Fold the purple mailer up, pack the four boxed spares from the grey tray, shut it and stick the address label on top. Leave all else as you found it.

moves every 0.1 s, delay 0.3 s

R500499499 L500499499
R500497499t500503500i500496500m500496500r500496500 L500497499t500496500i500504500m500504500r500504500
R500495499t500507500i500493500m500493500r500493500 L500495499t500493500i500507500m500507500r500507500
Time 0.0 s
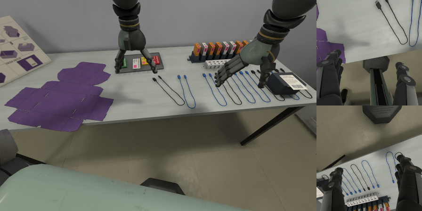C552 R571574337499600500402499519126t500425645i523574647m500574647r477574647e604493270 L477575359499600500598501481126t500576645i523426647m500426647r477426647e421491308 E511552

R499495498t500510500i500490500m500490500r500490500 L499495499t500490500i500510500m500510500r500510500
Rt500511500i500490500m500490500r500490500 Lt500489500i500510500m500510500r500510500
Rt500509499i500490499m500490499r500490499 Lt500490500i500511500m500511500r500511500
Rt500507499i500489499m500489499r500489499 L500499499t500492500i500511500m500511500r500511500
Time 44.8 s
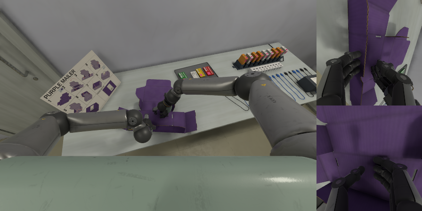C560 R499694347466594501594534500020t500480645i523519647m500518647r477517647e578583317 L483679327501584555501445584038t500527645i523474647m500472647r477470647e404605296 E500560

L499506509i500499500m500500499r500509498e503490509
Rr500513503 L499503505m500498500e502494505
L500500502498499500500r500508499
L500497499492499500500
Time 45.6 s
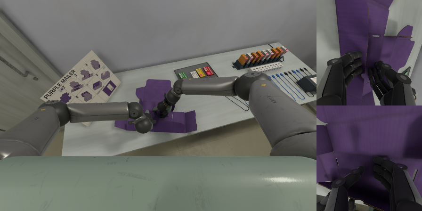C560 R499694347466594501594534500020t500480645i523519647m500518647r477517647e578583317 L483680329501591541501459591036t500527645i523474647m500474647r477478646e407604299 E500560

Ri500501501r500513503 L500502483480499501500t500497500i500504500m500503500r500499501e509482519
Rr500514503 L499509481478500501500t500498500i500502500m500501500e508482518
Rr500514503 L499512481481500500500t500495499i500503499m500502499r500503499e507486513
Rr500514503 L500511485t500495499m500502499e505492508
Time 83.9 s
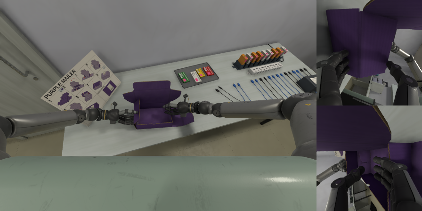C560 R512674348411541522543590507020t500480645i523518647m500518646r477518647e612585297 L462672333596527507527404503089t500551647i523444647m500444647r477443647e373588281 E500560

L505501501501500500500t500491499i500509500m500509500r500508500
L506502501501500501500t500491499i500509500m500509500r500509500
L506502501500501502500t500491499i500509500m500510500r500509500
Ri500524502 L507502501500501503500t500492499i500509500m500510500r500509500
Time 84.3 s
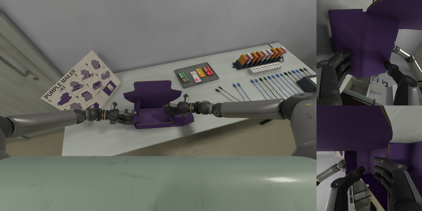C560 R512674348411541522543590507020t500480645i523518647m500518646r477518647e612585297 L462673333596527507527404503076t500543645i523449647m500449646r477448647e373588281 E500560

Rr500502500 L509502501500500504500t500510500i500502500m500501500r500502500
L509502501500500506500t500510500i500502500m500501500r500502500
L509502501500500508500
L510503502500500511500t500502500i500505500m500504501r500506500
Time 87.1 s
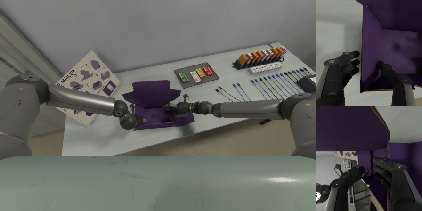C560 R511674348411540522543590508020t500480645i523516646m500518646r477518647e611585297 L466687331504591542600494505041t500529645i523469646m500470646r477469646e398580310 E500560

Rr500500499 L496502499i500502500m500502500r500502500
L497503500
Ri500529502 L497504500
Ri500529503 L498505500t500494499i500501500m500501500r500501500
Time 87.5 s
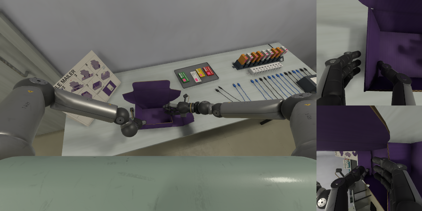C560 R511674348411540522543590508020t500480645i523516646m500518646r477518647e611585297 L465688330498585553600499506038t500527645i523472646m500472646r477471646e400583310 E500560

Ri500530503 L498506500t500493499i500501500m500501500r500501500
L497506500t500493499i500502500m500502500r500502500
L497505500500500501500t500493498
Ri500529502 Lt500492498
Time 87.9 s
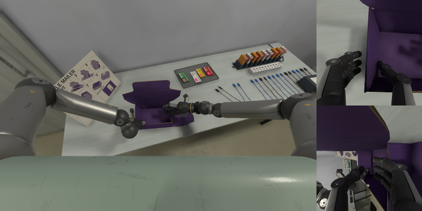C560 R511674348411540522542590508020t500480645i523517647m500518646r477518646e611586297 L465689330498585553600498506035t500526644i523473646m500474646r477473646e400583310 E500560

L496503499i500502499m500502499r500502499
L496503499t500492498
Lt500491497i500502499m500502499r500502499
Lt500488497i500504500m500504500r500504500
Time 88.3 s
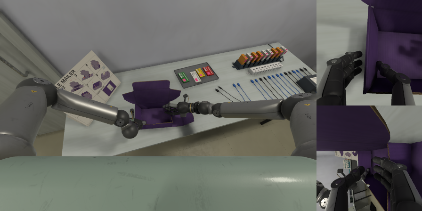C560 R511674348411540522542590508020t500480645i523517647m500518646r477518646e611585297 L465690330499585553600498506030t500524644i523476646m500476645r477475646e400583310 E500560

Lt500487497i500504500m500504500r500504500
Lt500486496i500504499m500504499r500504499
Lt500485495i500504499m500504499r500504499
Lt500484495i500504499m500504499r500504499
Li500504500m500504500r500504500
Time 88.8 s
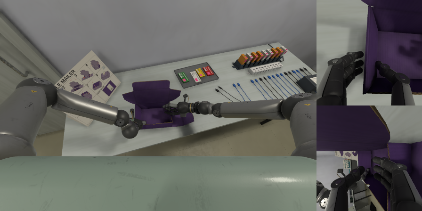C560 R511674348411540522542590508020t500480645i523517647m500518646r477518646e611585297 L465690330499585553600498506025t500522644i523479645m500480645r477479645e401583310 E500560

Lt500483494i500504499m500505499
Lt500482494i500505499m500506499r500505499
R500510496r500501501 Lt500481493i500506499
R498508495 Lt500480492m500507498r500506498
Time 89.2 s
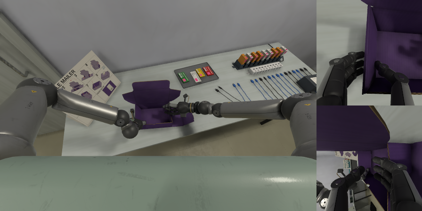C560 R511674348411540522542590508020t500480645i523517647m500518646r477518646e611585297 L465690330499585553600498506021t500520644i523481645m500482645r477481645e400583310 E500560

R495506495i500529501 Lt500479492i500507498m500507498r500506498
R492504495497501501500 Lt500479491m500508498r500507498
R493500493r500499499 Lt500478491i500507498
R495495491i500523501 Lt500477490i500508498m500509498r500507498
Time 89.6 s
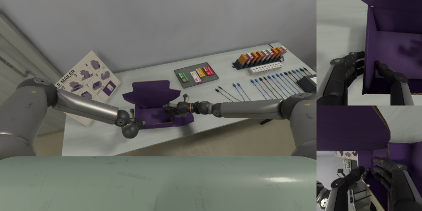C560 R510674348411540522543590508020t500480645i523520647m500518646r477519647e611585297 L465690330498585553600498506019t500519644i523483645m500483645r477483645e400583310 E500560

R493489486494501502500t500501500i500501500m500499500r500498499 Li500508498m500509497r500508498
R484482479489503505500i500490498r500499500 Lt500477489i500509497m500510496r500509497
R475479483481506509500t500503500i500487498m500497500r500497500 Li500510497m500511496r500510497
R470486493468510514500i500489498e490512502
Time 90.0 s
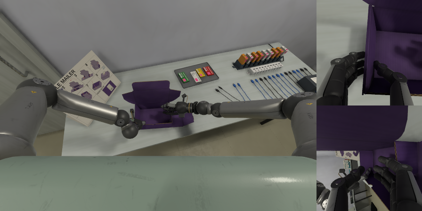C560 R508671345411541522543590505020t500480645i523537649m500518646r477518646e613584296 L464690330498585553600499506016t500516644i523484645m500483645r477483645e400583309 E500560

R468494504458513517500t500504500i500491499m500496500r500496500 Lt500476488i500511497m500512496r500511497
R468497509455514518500t500504500i500489500
R469498509455514518500t500504500i500488500m500495500r500495500 Lt500475487i500511496m500512496r500511496
R468498509455515518500t500502500i500499500m500499500r500499500
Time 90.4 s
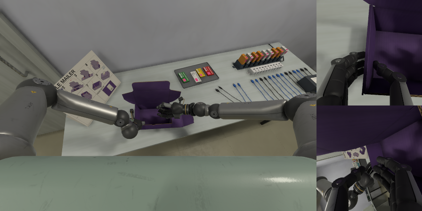C560 R497664340408534519526591466016t500482645i523524647m500516646r477515646e610588296 L464690330498585553600499506014t500516644i523484645m500484645r477484645e400583309 E500560

R463498507459514517500t500510496i500498498m500494498r500494498 Lt500473486i500512496m500513496r500512496
R455499504469511513500t500502500i500498500m500498500r500498500
R448502501479507509500t500503500i500496500m500496500r500496500 Lt500472485i500513496m500514496r500513496
R452508499490503504500t500501502i500497501m500497501r500497501
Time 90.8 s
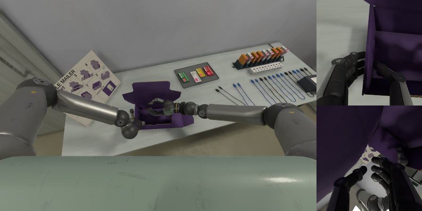C560 R481663345404519521489545411007t500487644i523515646m500511646r477511646e600602293 L464690329497585553600499506013t500515643i523485645m500485645r477484645e400583309 E500560

R464510497t500502501i500496500m500496500r500496500
R483506497t500503500i500496500m500496500r500496500
Rt500504500i500495500
Ri500495500m500497500r500498500
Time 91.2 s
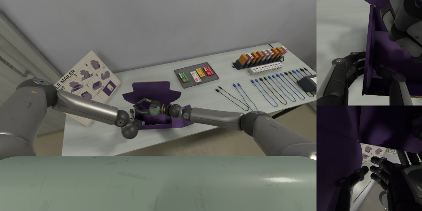C560 R461666345404515523481525405000t500490645i523512647m500507647r477507646e585611294 L464690329497585553600499506011t500514643i523486645m500485645r477485645e401583309 E500560

R501499499i500495500
Rt500503499i500499500m500497499r500499500
R499500499t500504498i500499499m500496498r500498499
R500504499501502500500
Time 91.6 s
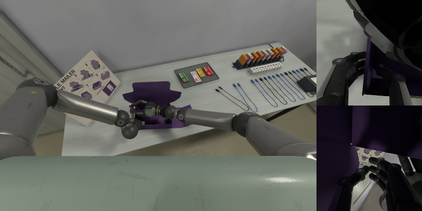C560 R461666345404515523481525405000t500492645i523507647m500507647r477505646e584611294 L464690329497585553600499506011t500514643i523486645m500485645r477485645e401583309 E500560

R500508498501503499500r500498500
R501509498r500499500
R501509499
R501509500 Lt500473484m500514494r500513495
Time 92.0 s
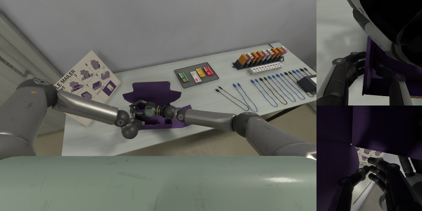C560 R461668345404515525479526406000t500493645i523505646m500507647r477503646e584613292 L464690329497585553600499506011t500514643i523486645m500485645r477485645e401583309 E500560

R502510499 Lt500474486m500513495r500512496
R504514500 Lt500476487i500511496m500512495r500511496
R505517500i500502501 Lt500479489i500509497m500510496r500510497
R505521501m500496499 Lt500485492i500507497m500509497r500508497
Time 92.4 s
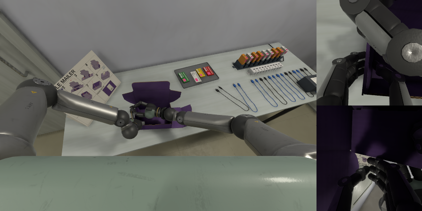C560 R461670345405515526479526406000t500493645i523504645m500507647r477502646e582614292 L464690330497585553600499506010t500513643i523486645m500486645r477485645e401583310 E500560

R506524501 Lt500491495i500505498m500507498r500506498
R506524502 Lt500495498i500504499m500506499r500504499
Lt500497498i500504499m500505499r500503499
Li500503499m500504498
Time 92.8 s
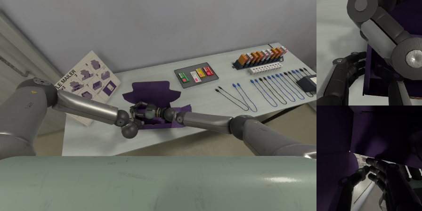C560 R461671346404514525479525406000t500493645i523501644m500507647r477502646e581614293 L463690331497585553600500506004t500508642i523487644m500486644r477486644e401583311 E500560

Lt500498499i500502499m500504498r500502499
Lt500499500m500503499
Lt500497499i500504499m500505499r500504499
Rt500502499 Lt500496499i500505499m500506499r500505499
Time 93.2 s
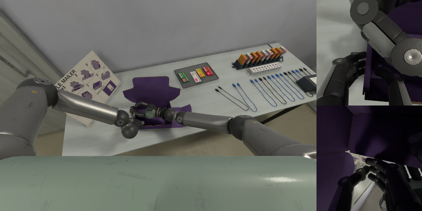C560 R461672346404515525479524405000t500493645i523500643m500507648r477502646e581614293 L463690331497585553600500506006t500510642i523486645m500486645r477486645e401583311 E500560

hold
Lt500497499i500504499
R505523502 Lt500498500m500504499r500503500
R506525502 Lt500500501i500502500m500502500r500502500
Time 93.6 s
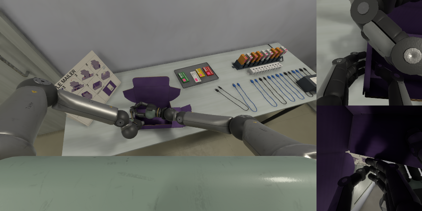C560 R461672346404515525479524405000t500493645i523500643m500507648r477502646e581614293 L463690331497585553600500506006t500510643i523486645m500486645r477486645e401583311 E500560

R506527502 Lt500501501i500501500m500501500r500501500
R499501502500500500500 L499501502500500500500t500502500i500499500r500499500
Rt500502499i500510505m500498499r500501500 Lt500500499m500501500
Rt500500499i500511505m500500499r500503500 Lt500498499i500501500m500502500r500501500
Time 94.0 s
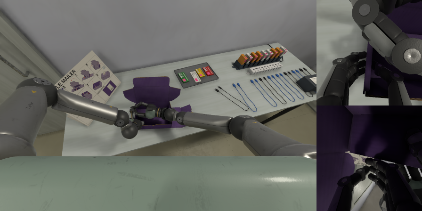C560 R462673347405515526479525405000t500492645i523496641m500507647r477502646e581615293 L463690331497585553600500506008t500510644i523485646m500485646r477485646e401583311 E500560

Rt500497500i500507503m500502499r500505501
Rr500505501
Rt500499500m500499499r500501500 Lt500499500r500501500
R498493497501499500500i500503502m500500499 Lt500500501i500501500m500501499
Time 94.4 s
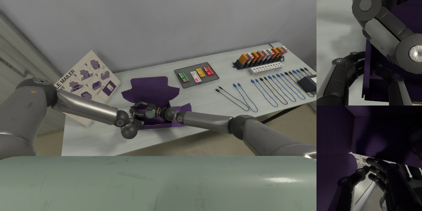C560 R461672345404515525479524405000t500491645i523503645m500508647r477505646e582614291 L463690329497585553600500506008t500511643i523484646m500485646r477485646e401583309 E500560

R495483496501498499500t500507497i500499500m500496499r500496499 Lt500501501r500499501
R501479498502498499500t500506497i500499499m500497499r500498499 Lm500501500
R512482499t500503499i500501500m500499500r500501500
R518485500t500495501i500507501m500504500r500507501
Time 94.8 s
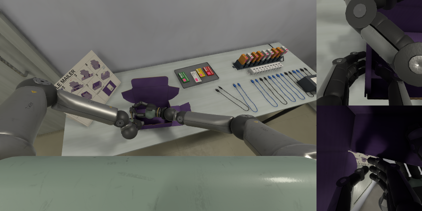C560 R460667344404515523481525405000t500492644i523505646m500507646r477505646e583613292 L464690330497585553600499506009t500512644i523484646m500485646r477485646e401583309 E500560

R520485500t500496501i500504501m500501500r500504501
R520486500502499499500t500494501i500506501m500504500r500506501
R522487500504498497500t500498500i500502500m500501500r500501500 Li500501500m500500499
R525490498507497495500t500496500i500505500m500504500r500504500 Lt500501500i500499500m500499500r500499500
